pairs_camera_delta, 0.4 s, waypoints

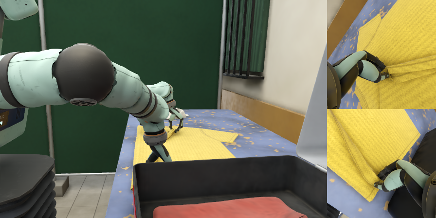R -37 199 689, -50 86 12, 86 48 18, 11, tips 13 28 104, 17 52 106, 3 52 105. L 50 104 1198, -26 95 16, -96 -24 -14, 9, tips 13 -29 104, 18 -51 105, 3 -51 105. Base. Camera 352, 2 -98 -19

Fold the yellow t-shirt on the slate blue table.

R: position x=+63 y=+1 z=+6 rotation rx=+1.0 ry=+2.4 rz=-12.5 grip=+13 thumb thumb_x=+0 thumb_y=-7 thumb_z=+0 index index_x=+0 index_y=+7 index_z=+0 middle middle_x=+0 middle_y=+6 middle_z=+0 | L: position x=+55 y=-2 z=+4 rotation rx=+0.8 ry=+1.8 rz=-10.2 grip=+15 thumb thumb_x=+0 thumb_y=+8 thumb_z=+1 index index_x=+0 index_y=-8 index_z=+0 middle middle_x=+0 middle_y=-8 middle_z=+0 | base forward=+0 left=+0 turn_left=+0.0
